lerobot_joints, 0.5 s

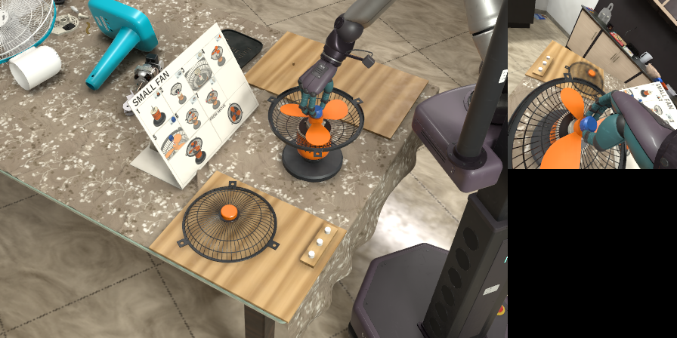R joints -10 45 32 109 34 26 -108, 334 338 204, 0 0 -100, -36 93 0, 23, tips 15 26 124, 24 63 125, 6 64 125, -10 40 58, -21 41 52. Torso joints 790. Base. Camera -839 946 1391, 64 -23 -74, -35 -94 -1
{"j1.pos": -10.0, "j2.pos": 45.0, "j3.pos": 32.1, "j4.pos": 109.4, "j5.pos": 33.6, "j6.pos": 26.1, "j7.pos": -108.2, "grip.pos": 24, "thumb_x.pos": 15.0, "thumb_y.pos": 25.9, "thumb_z.pos": 124.2, "index_x.pos": 23.8, "index_y.pos": 63.2, "index_z.pos": 124.7, "middle_x.pos": 5.8, "middle_y.pos": 64.4, "middle_z.pos": 124.7, "ring_x.pos": -9.8, "ring_y.pos": 40.2, "ring_z.pos": 57.7, "little_x.pos": -21.4, "little_y.pos": 40.7, "little_z.pos": 52.2, "t1.pos": 790.2, "forward.pos": 0.0, "left.pos": 0.0, "turn_left.pos": 0.0}

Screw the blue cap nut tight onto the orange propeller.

{"j1.pos": -2.8, "j2.pos": 50.6, "j3.pos": 55.3, "j4.pos": 125.5, "j5.pos": 54.2, "j6.pos": -37.5, "j7.pos": -75.2, "grip.pos": 8, "thumb_x.pos": 18.1, "thumb_y.pos": 49.4, "thumb_z.pos": 117.1, "index_x.pos": 22.3, "index_y.pos": 54.9, "index_z.pos": 122.0, "middle_x.pos": 5.4, "middle_y.pos": 55.2, "middle_z.pos": 120.9, "ring_x.pos": -10.1, "ring_y.pos": 42.6, "ring_z.pos": 56.1, "little_x.pos": -21.3, "little_y.pos": 41.3, "little_z.pos": 51.3, "t1.pos": 790.0, "forward.pos": 0.0, "left.pos": 0.1, "turn_left.pos": 0.0}
